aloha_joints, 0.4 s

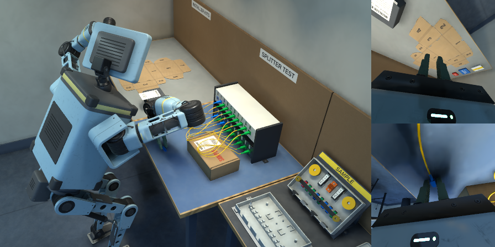R joints 139 23 -112 130 -80 97 17, 342 -173 15, -4 -49 -87, 100 -7 -1, 19. L joints 155 75 -81 114 -85 109 -125, 448 417 275, 37 11 -92, -29 96 0, 19. Torso joints 301. Base. Camera -317 -1294 1149, 46 65 -61, 81 -58 0
[2.697, 1.309, -1.412, 1.998, -1.491, 1.902, -2.178, 0.17, 2.427, 0.400, -1.961, 2.265, -1.396, 1.690, 0.295, 0.17, 0.301, 0.000, 0.000, 0.000]

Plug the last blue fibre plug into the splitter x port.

[2.697, 1.309, -1.412, 1.998, -1.491, 1.902, -2.178, 0.17, 2.427, 0.399, -1.961, 2.265, -1.396, 1.690, 0.295, 0.00, 0.301, 0.000, 0.000, 0.000]
